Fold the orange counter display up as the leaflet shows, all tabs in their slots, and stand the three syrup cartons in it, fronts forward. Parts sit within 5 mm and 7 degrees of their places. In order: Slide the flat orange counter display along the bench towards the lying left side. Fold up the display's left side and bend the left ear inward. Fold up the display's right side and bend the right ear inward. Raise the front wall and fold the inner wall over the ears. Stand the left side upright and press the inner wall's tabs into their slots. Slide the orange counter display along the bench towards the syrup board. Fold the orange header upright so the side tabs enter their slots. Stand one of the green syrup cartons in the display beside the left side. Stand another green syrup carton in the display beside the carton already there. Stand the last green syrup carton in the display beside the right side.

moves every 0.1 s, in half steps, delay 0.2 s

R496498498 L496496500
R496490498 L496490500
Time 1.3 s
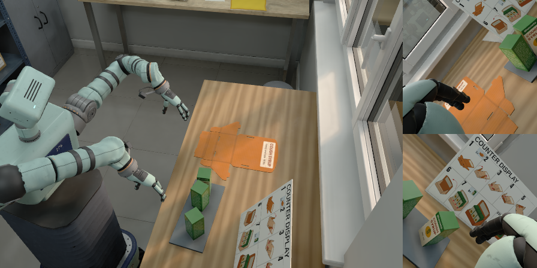C546 R447731409500600500592500461080t513490603i518589604m503590605e375662368 L462733505500600500408500539081t513510603i518411604m503411605e402716571

R496476500e500488500 L496478500e492470502
R494462500500500498500e498474500 L494462498500500498500e486444504
R494450500e496464502 L492450500e484428504
R494444500e494462504 L492444500e488426500
R496446498e496464504 L496446500e490430500
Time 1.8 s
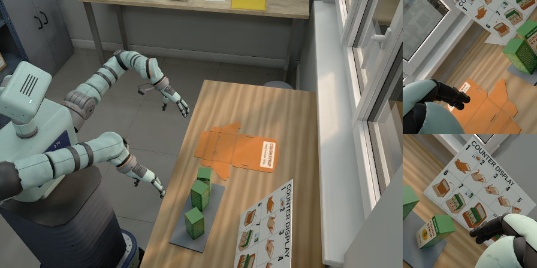C546 R447725409501600500592500461080t513490603i518589604m503590605e373658368 L462728505501600500408501539081t513510603i518411604m503411605e401710572

R500454498e498466504 L500452498e490434500
R500460498e498466506 L500458498e490436500
R498460498e498466506 L498458498e490440500
R498460498e498468504 L498458498e492440500
R498460498e500468504 L498460498e492440498
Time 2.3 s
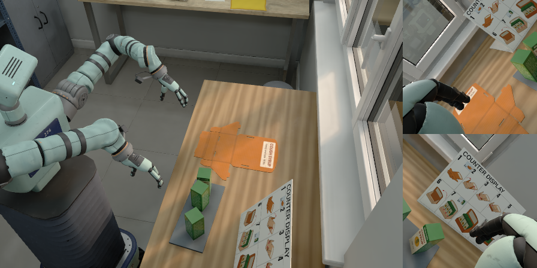C546 R447712409500600500592500461080t513490603i518589604m503590605e371648369 L462715505500600500408500538081t513510603i518411604m503411605e398691572

R498464498e500468504 L498460500e492438498
R498470498e504470504 L498468500500500500500e492440498
R498484498e506482502 L498482498e494454498
L498494498e498480498
Le502500498
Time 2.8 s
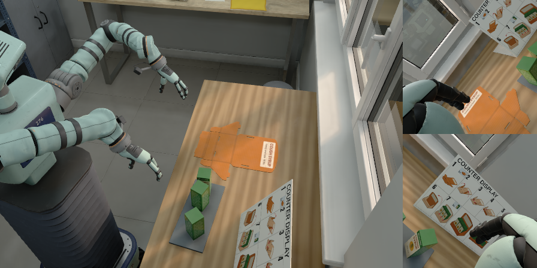C546 R447703409501600500592499461080t513490603i518589604m503590605e371638369 L462705505500600500408500538081t513510603i518411604m503411605e396675572

R500496498500500500500 L498496498500500500500
hold
hold
B501502501
B505508504
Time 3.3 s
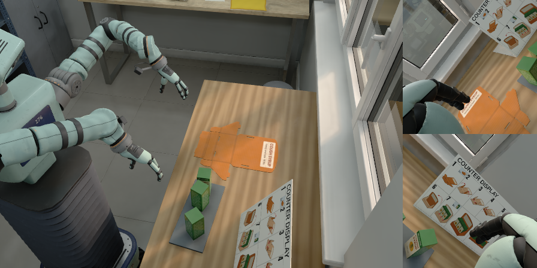C546 R448703409500600500592500461080t513490603i518589604m503590605e371638370 L463706505500600500408500538081t513510603i518411604m503411605e395672571

B510517508
B515525511
B519533515
B523541519
B527547521
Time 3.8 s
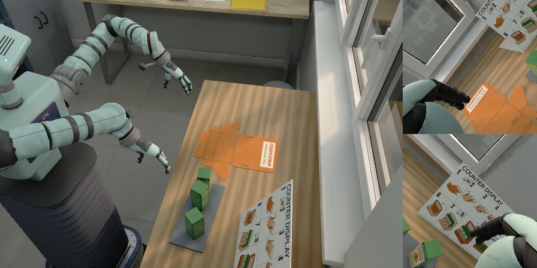C546 R453703414501600501593499463080t513490603i518589604m503590605e380638375 L466705511501600500407500536081t513510603i518411604m503411605e399672577

B530552523
R496496502 B531555525
B532557527
B533558527
B533558526
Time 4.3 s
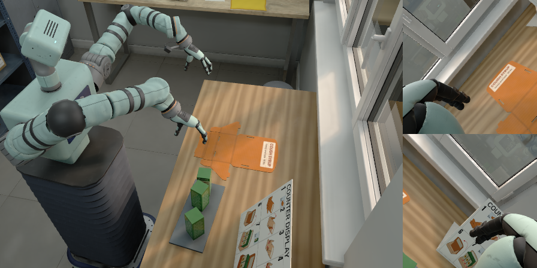C546 R484703449500600500596500472080t513490603i518589604m503590605e409638398 L488705546500600500404500528081t513510603i518411604m503411605e412672602

B531556525
B529553524
B527548522
B524542519
B520534516
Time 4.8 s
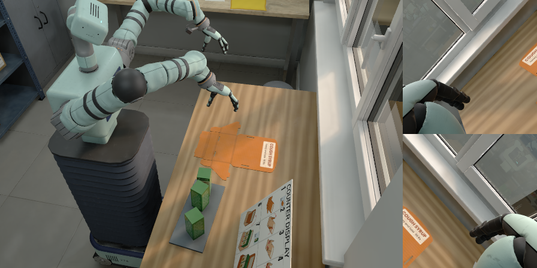C546 R509703483500600500598500481080t513490603i518589604m503590605e442637429 L504706580500600500402500519081t513510603i518411604m503411605e424672632

B516526513
B511518509
B506510504
hold
hold
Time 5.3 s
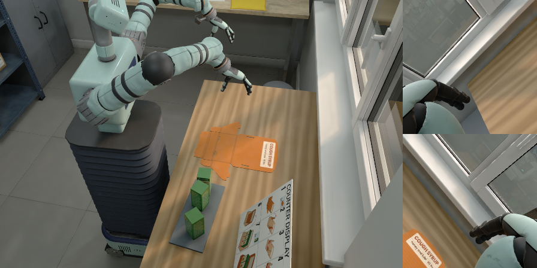C546 R523703506500600500599500487080t513490603i518589604m503590605e459637447 L513706603500600500401500513081t513510603i518411604m503411605e430672649

hold
hold
hold
hold
hold
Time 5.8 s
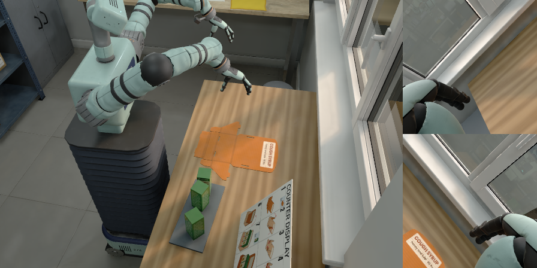C546 R523703505500600500599500487080t513490603i518589604m503590605e460638448 L512705602500600500401500513081t513510603i518411604m503411605e431672649

hold
hold
R495498497
R496502501505506503500
R493510504514514508500e504504501
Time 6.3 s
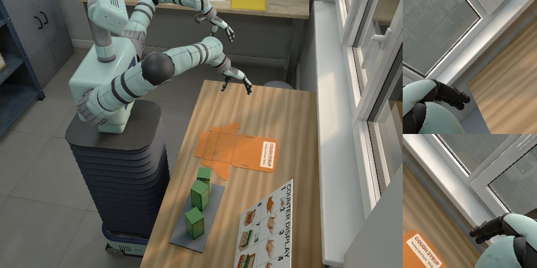C546 R523703506500600500599500487080t513490603i518589604m503590605e460638448 L513705602500600500401500513081t513510603i518411604m503411605e431672650

R488518505526524513500e503504497
R483524508537536518500e503506495
R481530511546548522500e506510493
R478532513553560528500e506512491
R480530513559572536500e506512491
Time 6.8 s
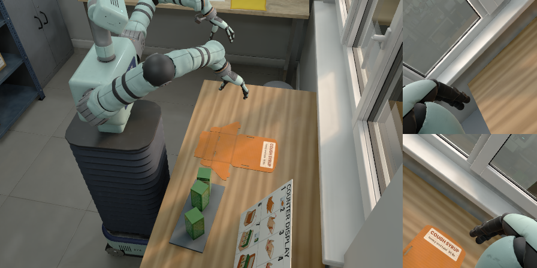C546 R520708509491597524593516466080t513490603i518589604m503590605e460638448 L513705602500600500401500513081t513510603i518411604m503411605e431672649

R484528514562584541500e507514489
R490526514565598546500e509516488
R496526509565610554500e509516488
R503522503565620560500e509518488
R510522494564630566500e508520484
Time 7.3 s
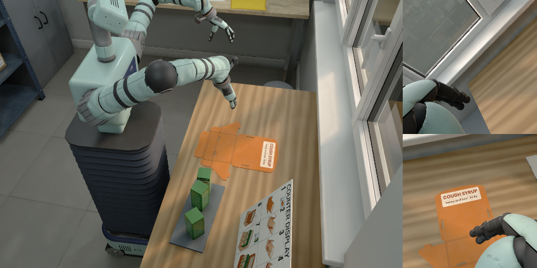C546 R517716515504564577532572439080t513490603i518589604m503590605e462642444 L513705602500600500401500513081t513510603i518411604m503411605e431672650

R517526484562636572500e508520484
R521528474559638575500e507518487
R521530466558640581500e508520486
R521532460557638583500
R520536454556636580500
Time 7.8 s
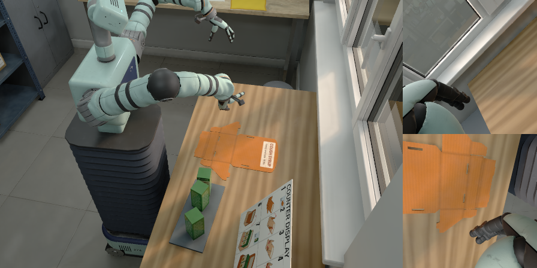C546 R524723511568544558437575517080t513490603i518589604m503590605e464646441 L513705602500600500401500513081t513510603i518411604m503411605e431672650

R517538449552632578500
R513538448549626575500
R509536449547618568500
R506532452545608559500
R506530454541598550500
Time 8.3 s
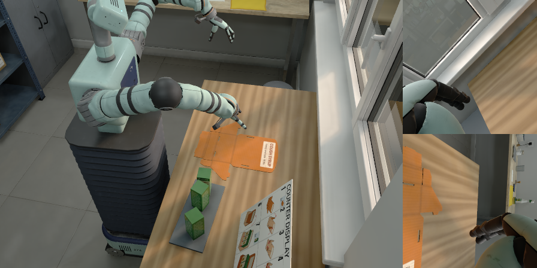C546 R530735496555583501491505599080t513490603i518589604m503590605e465651436 L513705602500600500401500513081t513510603i518411604m503411605e431672650

R503526457535586542500
R501522463528572534500
R499518471522556526500
R499512479516540519500
R500504485510524511500
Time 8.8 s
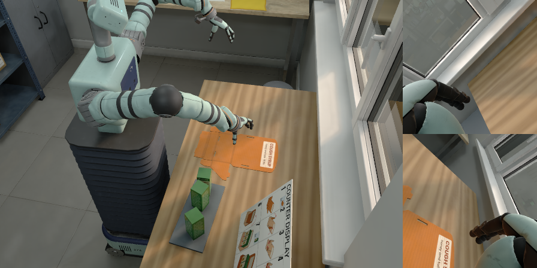C546 R530744486517598501565488575080t513490603i518589604m503590605e465654433 L513705602500600500401500513081t513510603i518411604m503411605e431672650

hold
hold
hold
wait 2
R495496497500500500500
hold
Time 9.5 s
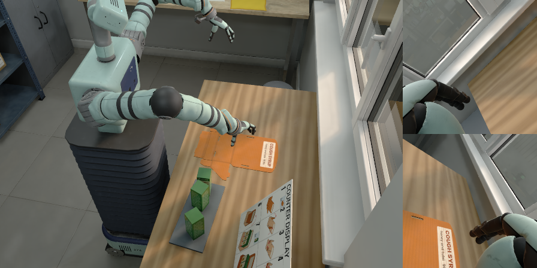C546 R530746483508599506580489559080t513490603i518589604m503590605e465655432 L513705602500600500401500513081t513510603i518411604m503411605e431672650

hold
R498496500
Lm500502500
Li498500500m500517498
Li496500500m500540486
Li496500500m501547466
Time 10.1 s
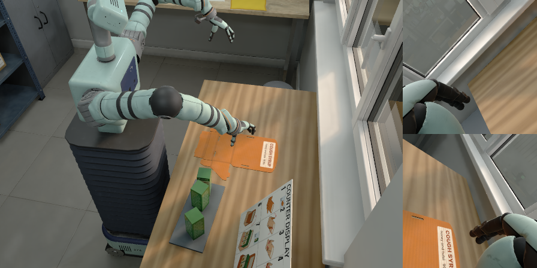C546 R530745483508599506580490559080t513490603i518589604m503590605e465655432 L513705602500600500401500513081t513510603i518411604m503411605e431672650

Li497500500m502534461
Lm502514471
hold
hold
hold
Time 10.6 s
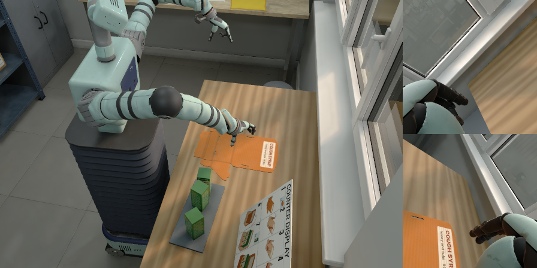C546 R530745483508599506580490559080t513490603i518589604m503590605e465655432 L513705602500600500401500513061t513510603i513411604m505463566e431672650

Rm500498500
Ri498500500m500483498
Ri496500500m500460486
Ri496500500m501452466
Ri497500500m502466461
Rm502486471
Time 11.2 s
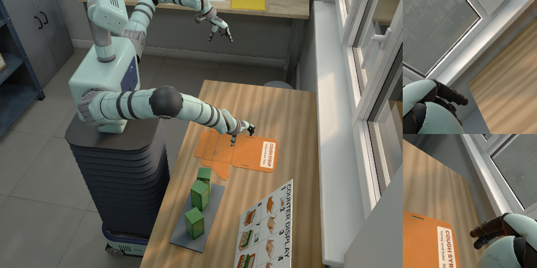C546 R530745483508599506580490559080t513490603i517589604m503579604e465655432 L513705602500600500401500513061t513510603i513411604m506463562e431672650

hold
hold
Rm500500499
L500500502
L505508512498506501500e503516503
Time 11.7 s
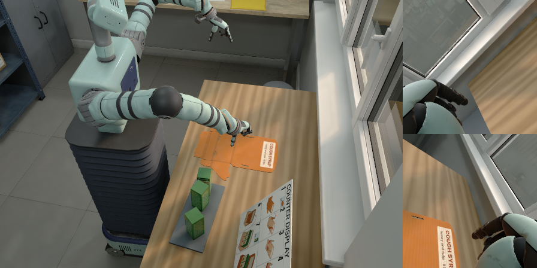C546 R530745483508599506580490559060t513490603i513589604m506537563e465655432 L513705602500600500401500513061t513510603i513411604m506463562e431672650

L516526525493514502500e508544508
L528550534491522504500e514564510
L541576531489530503500e528582505
L550602513487542501500e545604495
L557626480488554497500e563614479
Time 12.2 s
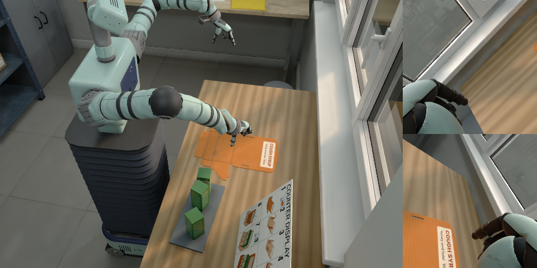C546 R530745483508599506580489559060t513489603i513589604m505537563e465655432 L518714608497600495403499526061t513510603i513411604m506463562e432681651

R497498497 L561638441489562493500e576610462
L557634405495566488500e587594444
L549624382500566484500e590576432
L536602377503562482500e582556430
L524574391503552482500e568538435
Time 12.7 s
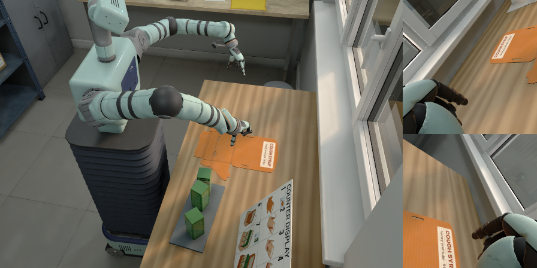C546 R530745483508599506580490559060t513489603i513589604m505537563e465655432 L534750595496599488431506572061t513510603i513411604m506463562e450709644

R496496499 L513548419503540486500e548524448
L504524453502522490500e529512468
L499506481
hold
L498496500500500500500
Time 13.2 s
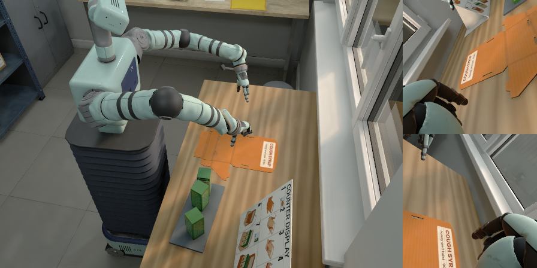C546 R530745482508599506580490559060t513489603i513589604m505537563e465655432 L540766574503599490463510592061t513511603i513411604m506463562e465718629

hold
R499500498t500503501i500497501 L499498498t500497501i500503501
R497508497500504500500t500508501i500492501 L497500497t500492501i500508501
R497520495500510500500t500511497i500489496e507520496 L496506499t500489497i500511496
R497540495500514500500t500511493i500487490e512542487 L496512499t500488492i500513490
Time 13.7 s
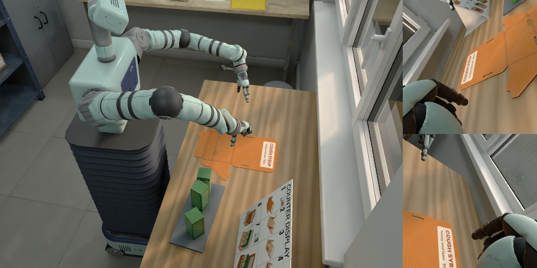C546 R530746483508599506580490559058t513491604i513587604m505537563e465655432 L540766574504599490463510592059t513509604i513413604m506463562e466718629

R497558497500516500500t500511488i500489487e516566479 L498518500t500489488i500511487
R497574495500512500500t501510493i500495497e519582482 L498528500t501490494i500505498
R499584496t500514497i501489498m500500498e516590486 L499536498t500487498i501511498m500500498
R499586498500502498500t500501497i500500497m499500500e512594487 L499538498t500499497i500501497m499500500
R497584497500504498500t500503499i500497498m500500499e506588491 L498534500t500497499i500504498m500500499
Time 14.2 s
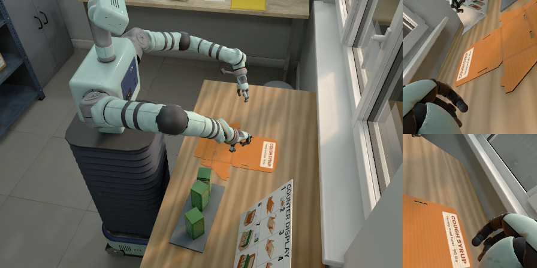C546 R530761482508600505586490550032t513509595i513570596m505537562e468668428 L540772574503599490463510592032t513491595i513430596m506463562e465721628

R495576497t501510497i501491497m500500498 L496528499t501489497i501510497m500500498
R497562497t499497497i499503498m500500501 L496520499t499503497i499497498m500500501
R496544499t500502497i500498497m500499500 L496514499t500498497i500502496m500500501
R498524500t499492498i499508499m500500502 L498508500t499509498i499491499m500500502
R498510500500502500500t500495500
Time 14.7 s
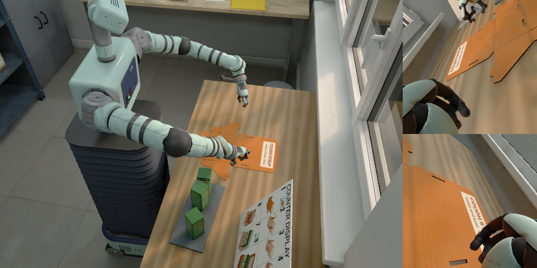C546 R530781481509600505587490548019t514517592i514562592m505537561e470690426 L540780573503599490463510592018t513482593i514440592m505463561e465725625

hold
Lt500502500
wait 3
L496494499
hold
L497494497
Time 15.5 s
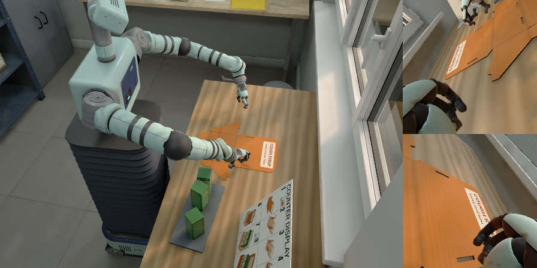C546 R530785482509600505587490548031t513509591i513569591m505537563e470694426 L540782574504599490463510592031t513491591i513431591m505463563e465726624

hold
hold
hold
R499512498503500497500
R499526498504500493500
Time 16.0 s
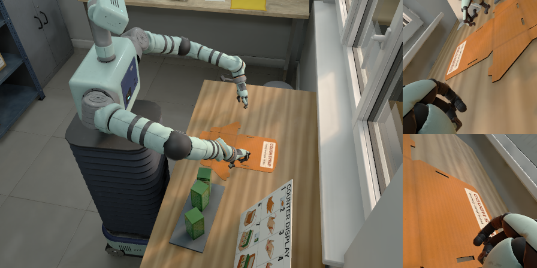C546 R530785482509600505587490548031t513509591i513569591m505537563e470694426 L540781573504599490463510592031t513491591i513431591m505463563e465726624

R499526498
R498516500
R498508508
R499504518t499500500
R504504534
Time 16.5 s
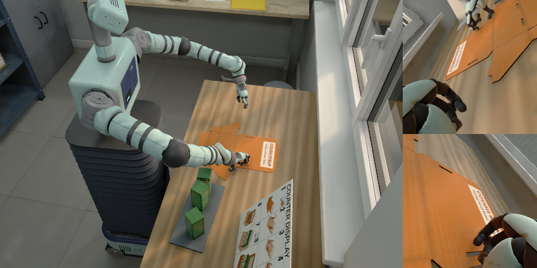C546 R530790482512599506587487547031t512509591i513569591m505537563e468701425 L540781573504599490463510592031t513491591i513431591m505463563e465726624

R505504547t501499500 L500498500
R503504552t502499500
R503502554t504499500e516512541
R502502556t506499500e516510543
R504502555e513512545
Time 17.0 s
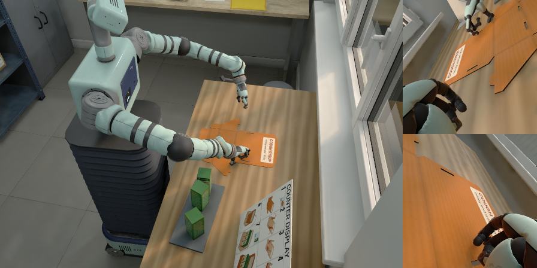C546 R531790491511599506587487547030t509510591i513569591m505537563e471702432 L540781573504599490463510592031t513491591i513431591m505463563e465726624

R505502553t506498500e509514544
R503502552e508514541
R500504541t505498500e506512534
R499502527e503510521
R498498508e499506504
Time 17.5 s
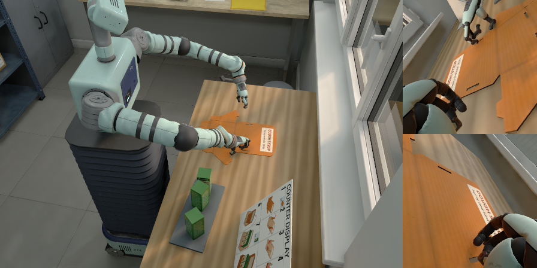C546 R533790505511599506587487548031t512509591i513569591m505537563e475703443 L540781573504599490463510592031t513491591i513431591m505463563e465726625

R495492495e498500491
R494478490e499486487
R492468492t498500500e502474490
R474472514497494503500t497501500
R456482542493488511500t497501500
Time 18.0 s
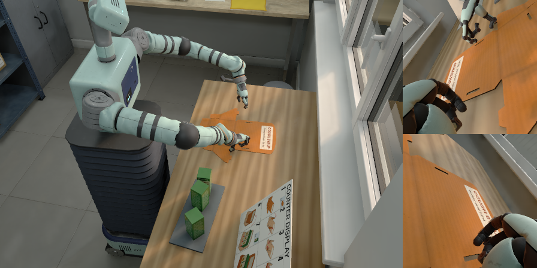C546 R532787507512599506587487547032t516508591i513569591m505537563e476701444 L540781573504599490463510592031t513491591i513431591m505463563e465726625

R445486560492486514500
R440488563490484514500t499500500
R453490548493488513500
R470492527496492509500
R483494510
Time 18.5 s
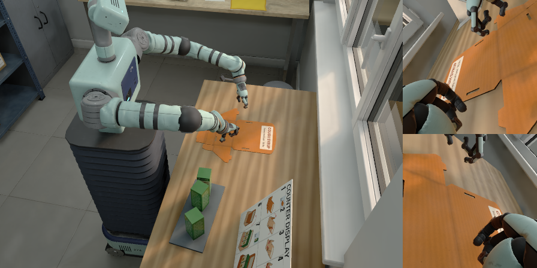C546 R520783520502600500582499558031t513509591i513569591m505537563e478692453 L540781574504599490463510592031t513491591i513431591m505463563e465726625

hold
hold
hold
R497506497500496500500 L494502500
R494514492500492500500 L492506500500498500500
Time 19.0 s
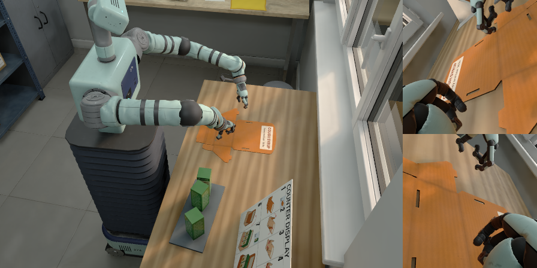C546 R517783522498600499580502560031t513509591i513569591m505537563e479688457 L540781573504599490463510592031t513491591i513431591m505463563e465726625

R494524492500492500500 L488512497500496500500
R497530495 L485516496500494500500
R497532497e499530512 L486514498500494500500
R497530497 L490508499
R497520497 L494502499
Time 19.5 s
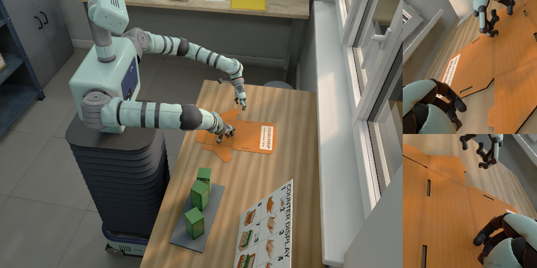C546 R517788521498600499577502563031t513509591i513569591m505537563e478693457 L538785573504599490461510591031t513491591i513431591m505463563e463728625

hold
L502500499500498500500
Ri500500502 L502500499
Ri500500502
hold
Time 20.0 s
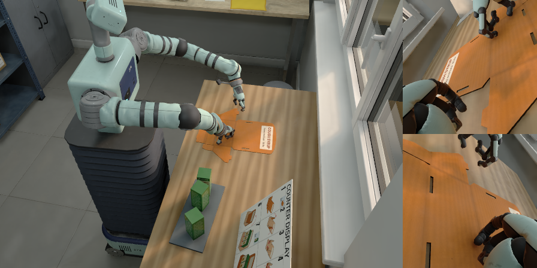C546 R516790521498600499578502563031t513510591i513570590m505537563e478694459 L536786573504599490459511591031t513491591i513431591m505463563e462728625

hold
L502498499
Ri500500503 L504498499
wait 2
L500498498
Rt500499500
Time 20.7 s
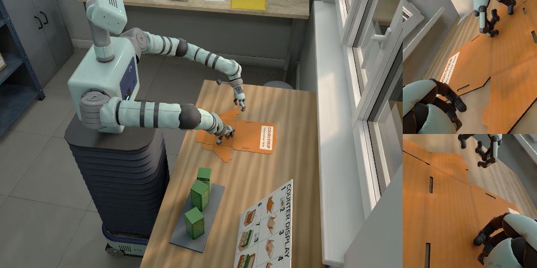C546 R517790521499600499578502563031t513509591i513569591m505537563e478694459 L537786573504599490459511590031t513491591i513431591m505463563e462729625

L500504498
R497518497 L500512498
L500514500
Ri500502503 L500514500
R497518497 L501510496
Rt501500500 L499502489
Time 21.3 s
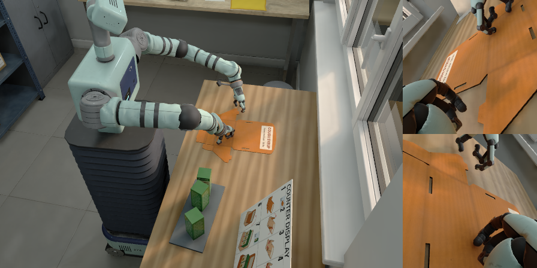C546 R517790521499600499578502563031t513509591i513569591m505537563e478694458 L537788573504599490459511591031t513491591i513431591m505463563e462730624

L498502485
L498502483
L498502485
Ri499503503
hold
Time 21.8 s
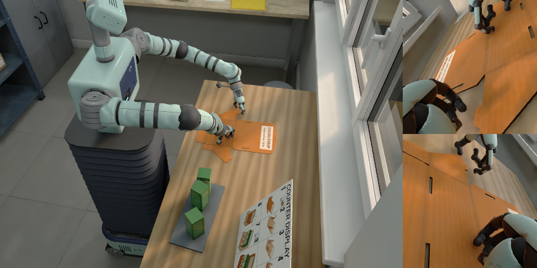C546 R517790521499600499578501563031t513509591i513569591m505537563e478695458 L537790571504599491459510590031t512491591i513431591m505463563e463731623

Lt502499500
Lt503499500
Ri499504503 L500500494
L500496494
L500492494
Rt501501500 L500486494t504498499
Ri499505503 L498480493
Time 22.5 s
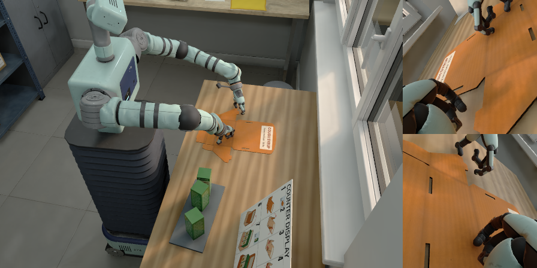C546 R517790521499600499577501563031t513509591i513569591m505537563e478695458 L536789571504599491459510591032t511492591i513431591m505463563e463731623

L498476491
L497470487
L496462483t505498499
Ri499505503 L496454474
L494450466
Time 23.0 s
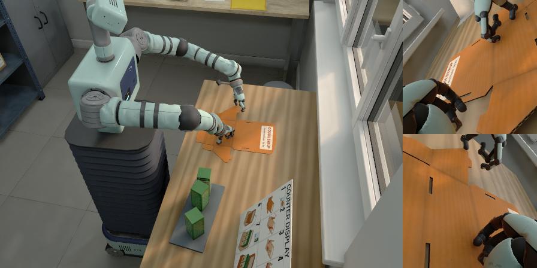C546 R517790521499600499577501563031t513509591i513569591m505537563e478695458 L536783570504599491459510591032t511492591i513431591m505463563e463728625

L491450454t506497498
Ri499506503 L490454442
L487462431
L485474422
L486490418
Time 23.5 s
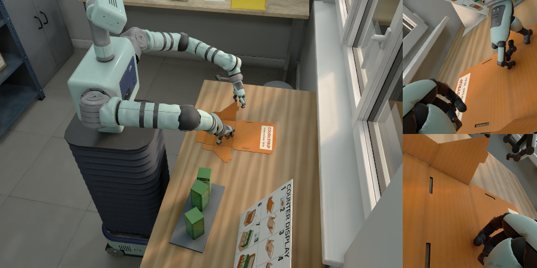C546 R516790521499600499577501563031t513509591i513569591m505537563e478695457 L534769560505599491459510591030t513490591i513431591m505463563e466722627

L486502420t503502500
L485514428t501503500
Rt501499500 L487520437t500504500
L490522450t499504500
L493518463t499503500
